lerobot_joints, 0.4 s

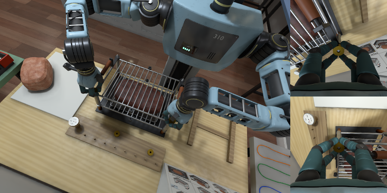R joints 56 84 -53 121 88 -94 -146, 388 -353 205, 0 0 -100, -100 -3 0, 0, tips 19 -7 132, 19 9 132, -19 10 132, -19 -9 132. L joints 83 19 -82 105 -95 98 151, 388 -2 205, 0 1 -100, 43 90 0, 7, tips 19 12 132, 19 -10 132, -19 -9 132, -19 8 132. Torso joints 711. Base. Camera 638 -108 744, -50 -5 -87, -33 93 13
{"right_j1.pos": 56.0, "right_j2.pos": 83.9, "right_j3.pos": -53.1, "right_j4.pos": 120.9, "right_j5.pos": 88.5, "right_j6.pos": -94.1, "right_j7.pos": -146.0, "right_grip.pos": 0, "right_thumb_x.pos": 18.6, "right_thumb_y.pos": -7.4, "right_thumb_z.pos": 131.7, "right_index_x.pos": 18.6, "right_index_y.pos": 8.6, "right_index_z.pos": 131.5, "right_middle_x.pos": -18.6, "right_middle_y.pos": 10.0, "right_middle_z.pos": 132.2, "right_ring_x.pos": -18.6, "right_ring_y.pos": -8.8, "right_ring_z.pos": 131.8, "left_j1.pos": 83.0, "left_j2.pos": 18.6, "left_j3.pos": -82.0, "left_j4.pos": 105.4, "left_j5.pos": -94.9, "left_j6.pos": 97.6, "left_j7.pos": 150.8, "left_grip.pos": 6, "left_thumb_x.pos": 18.5, "left_thumb_y.pos": 12.4, "left_thumb_z.pos": 131.6, "left_index_x.pos": 18.6, "left_index_y.pos": -10.3, "left_index_z.pos": 131.8, "left_middle_x.pos": -18.6, "left_middle_y.pos": -9.5, "left_middle_z.pos": 131.7, "left_ring_x.pos": -18.6, "left_ring_y.pos": 8.2, "left_ring_z.pos": 132.2, "t1.pos": 710.9, "forward.pos": 0.0, "left.pos": 0.0, "turn_left.pos": 0.0}

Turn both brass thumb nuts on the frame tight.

{"right_j1.pos": 54.5, "right_j2.pos": 83.8, "right_j3.pos": -51.8, "right_j4.pos": 120.8, "right_j5.pos": 88.2, "right_j6.pos": -94.1, "right_j7.pos": -84.0, "right_grip.pos": 0, "right_thumb_x.pos": 18.7, "right_thumb_y.pos": 2.8, "right_thumb_z.pos": 127.1, "right_index_x.pos": 18.6, "right_index_y.pos": -6.9, "right_index_z.pos": 125.1, "right_middle_x.pos": -18.6, "right_middle_y.pos": -6.7, "right_middle_z.pos": 124.9, "right_ring_x.pos": -18.6, "right_ring_y.pos": 6.9, "right_ring_z.pos": 124.4, "left_j1.pos": 84.2, "left_j2.pos": 18.7, "left_j3.pos": -83.4, "left_j4.pos": 105.5, "left_j5.pos": -94.1, "left_j6.pos": 96.4, "left_j7.pos": 89.6, "left_grip.pos": 0, "left_thumb_x.pos": 18.6, "left_thumb_y.pos": 1.7, "left_thumb_z.pos": 127.4, "left_index_x.pos": 18.6, "left_index_y.pos": 5.3, "left_index_z.pos": 125.2, "left_middle_x.pos": -18.6, "left_middle_y.pos": 3.0, "left_middle_z.pos": 125.6, "left_ring_x.pos": -18.6, "left_ring_y.pos": -8.3, "left_ring_z.pos": 124.6, "t1.pos": 710.7, "forward.pos": 0.0, "left.pos": 0.0, "turn_left.pos": 0.0}
